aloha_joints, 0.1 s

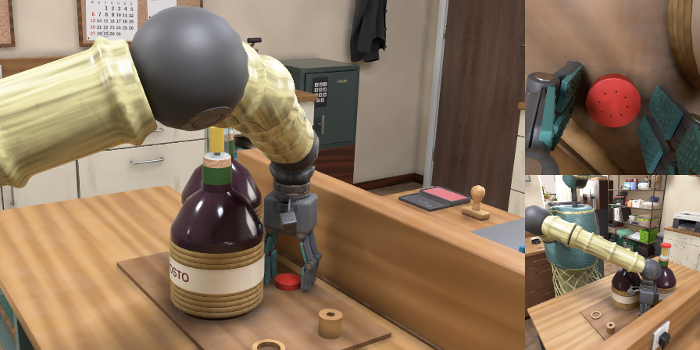R joints 114 24 51 83 -63 -66 10, 862 -107 30, 1 1 -100, -58 82 0, 62. Torso joints 517. Camera 246 -979 516, 52 81 -28, 85 -53 2
[1.982, 0.418, 0.892, 1.448, -1.097, -1.148, 0.182, 0.55, 0.517]

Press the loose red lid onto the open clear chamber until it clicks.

[1.978, 0.421, 0.900, 1.448, -1.103, -1.153, 0.185, 0.20, 0.517]
